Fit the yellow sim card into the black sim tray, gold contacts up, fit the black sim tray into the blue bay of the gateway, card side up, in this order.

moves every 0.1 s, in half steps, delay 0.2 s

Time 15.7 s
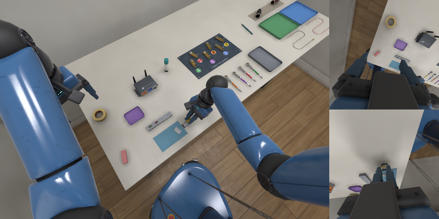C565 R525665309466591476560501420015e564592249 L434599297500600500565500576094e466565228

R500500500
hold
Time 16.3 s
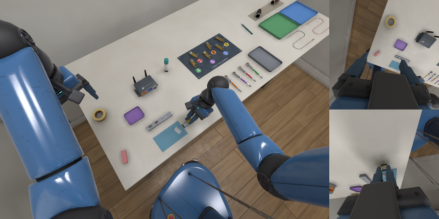C565 R525666309465591476558500419015e564592249 L434599297500600500565500576094e466565228

R487506489498498502500
R485506487
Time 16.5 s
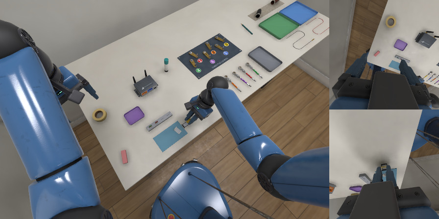C565 R524666309465591475558501419015e564592248 L434599297500600500565500576094e466565228

R487506489
R492506493
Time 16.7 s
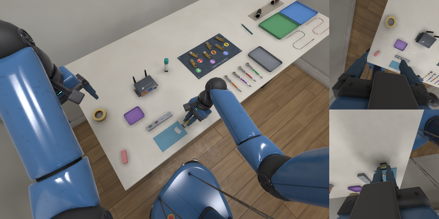C565 R523667307465590474559500419015e564592248 L434599297500600500565500576094e466565228

R496504498
R498502500
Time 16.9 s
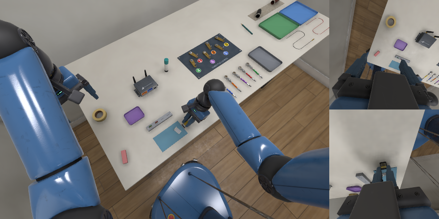C565 R521667306465590474559500419015e565592248 L434599297500600500565500576094e466565228

R498502500
R498502498
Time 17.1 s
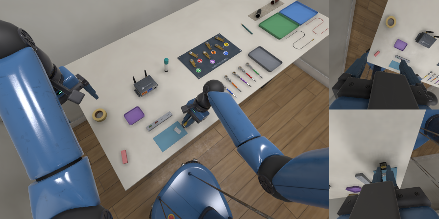C565 R521668306465590474559500419015e565592248 L434599297500600500565500576094e466565228

R498502498
R498502500
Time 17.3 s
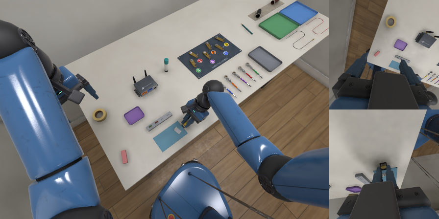C565 R521668306465590474559500419015e565592248 L434599297500600500565500576094e466565228

R500502500
R500502498
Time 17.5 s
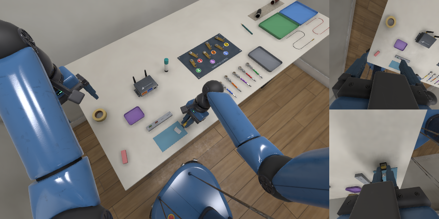C565 R521668306465590474559500419015e565592248 L434599297500600500565500576094e466565228

R500504498
hold
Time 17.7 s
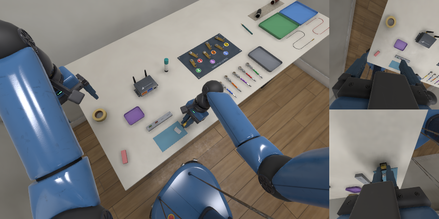C565 R521668306465590474559500419015e565592248 L434599297500600500565500576094e466565228

hold
R498500498
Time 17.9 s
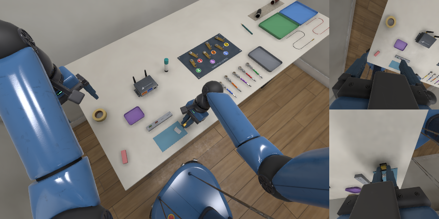C565 R521669306465590474559500419015e565592248 L434599297500600500565500576094e466565228

hold
R498500498500500500504
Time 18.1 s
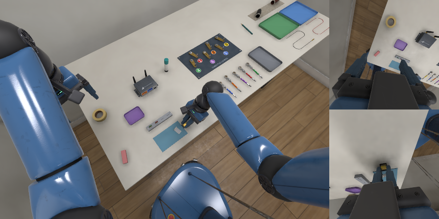C565 R521669306465590474559500419015e565592248 L434599297500600500565500576094e466565228

hold
hold
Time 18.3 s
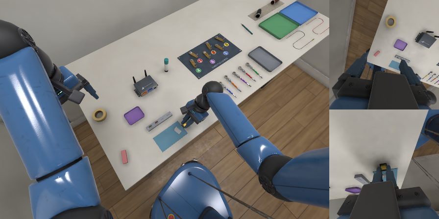C565 R521669306465590475559500419015e565592248 L434599297500600500565500576094e466565228

hold
R500498500
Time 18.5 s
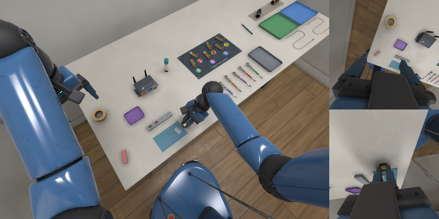C565 R521669306465590475559500419019e565592248 L434599297500600500565500576094e466565228

R500490500
R500484500502500498520
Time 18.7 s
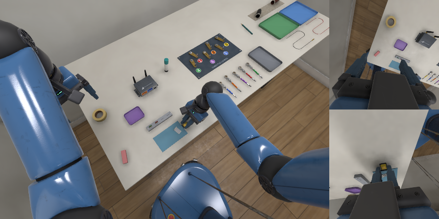C565 R520669306465590475559500419019e565592248 L434599297500600500565500576094e466565228

R498488498507500492500
R492496495511500485500
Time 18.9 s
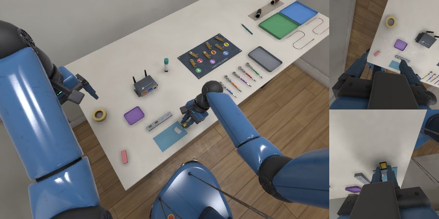C565 R520668306465590475559500419026e565592248 L434599297500600500565500576094e466565228

R489502491516500477500
R489504489520500473500
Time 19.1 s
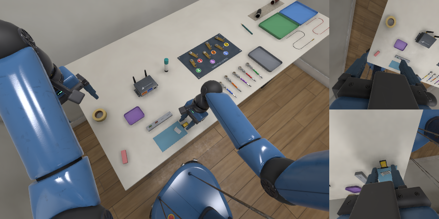C565 R520667305469592478559500419039e565592247 L434599297500600500565500576094e466565228

R489506491520500473500
R488506493518500475500
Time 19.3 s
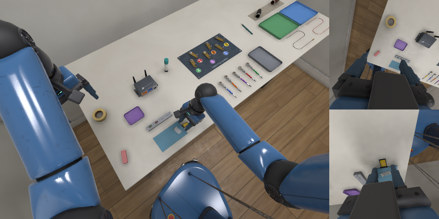C565 R519667304478596484559500419039e567592245 L434599297500600500565500576094e466565228

R490504493515500481500
R494502496513500485500
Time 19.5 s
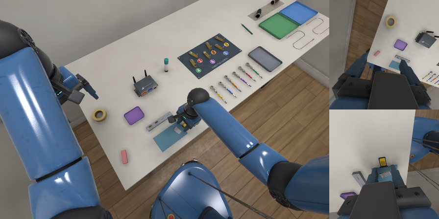C565 R517668303488599491559500419039e568592244 L434599297500600500565500576094e466565228

R496500498509500489500
R496500498504500494500
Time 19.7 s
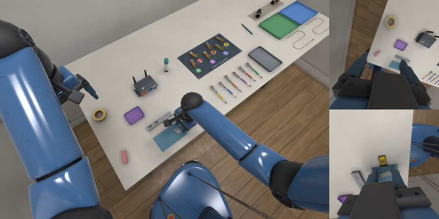C565 R516668303495600497559500419039e569592245 L434599297500600500565500576094e466565228

hold
hold
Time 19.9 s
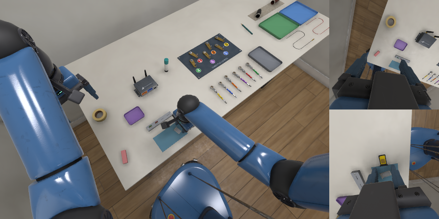C565 R516668303499600500559500419039e569592245 L434599297500600500565500576094e466565228

hold
R506504502500500500490
R510510507
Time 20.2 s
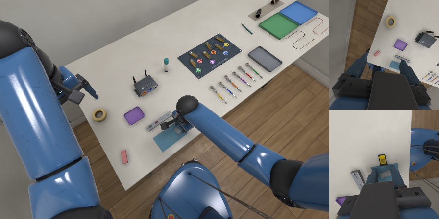C565 R516669302500600500559500419039e569592245 L434599297500600500565500576094e466565228

R508512505
R504510502
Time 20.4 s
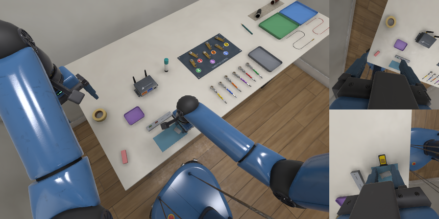C565 R516669303500600500559500419039e569592245 L434599297500600500565500576094e466565228

hold
hold
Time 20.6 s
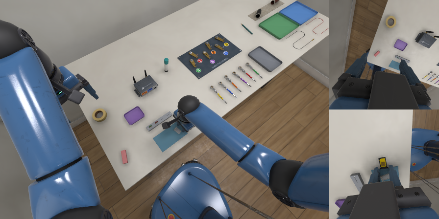C565 R517670303499600500559500419029e569592245 L434599297500600500565500576094e466565228

R500502500500502500490
hold
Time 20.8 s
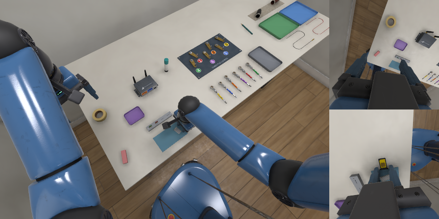C565 R517671303500600500559500419029e569592245 L434599297500600500565500576094e466565228

hold
hold
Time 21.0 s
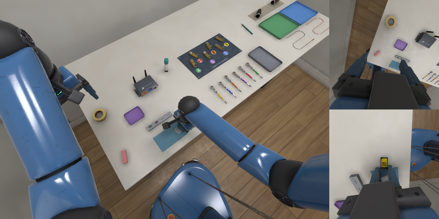C565 R518671303500600500559500419023e569592245 L434599297500600500565500576094e466565228

R500498500
R502496502
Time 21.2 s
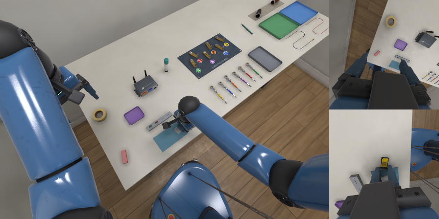C565 R518671303500600500558500419023e569592246 L434599297500600500565500576094e466565228

R509496509
R515496513
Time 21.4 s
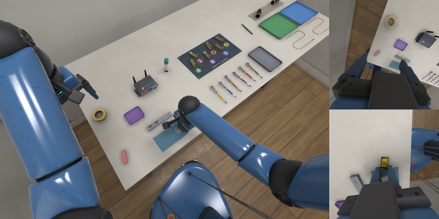C565 R518671303500600500558500419023e569592245 L434599297500600500565500576094e466565228

R517498517
R517500517
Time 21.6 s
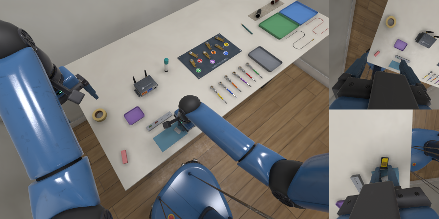C565 R518670304499600500558500419023e569592245 L433599297500600500565500576094e466565228

R515500515
R511502513
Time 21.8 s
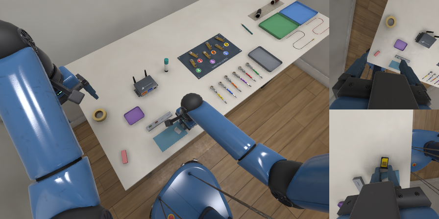C565 R520670306499600500558500419023e569592245 L434599297500600500565500576094e466565228

R505504508
hold
